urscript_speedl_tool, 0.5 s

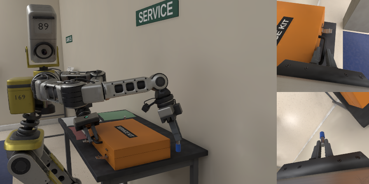R 134 304 880, 33 94 -9, 28 0 96, 12. L -211 381 1094, 40 69 -60, -89 14 -43, 20. Base. Camera 450, 0 16 99, 100 3 0

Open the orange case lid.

speedl(in_tool([0.000, 0.000, 0.000, 0.00, 0.00, 0.00]), a=5) # right
rq_move(255) # right
speedl(in_tool([0.001, 0.000, 0.002, 0.00, 0.00, 0.00]), a=5) # left
rq_move(216) # left
set_base([0.000, 0.000, 0.000])
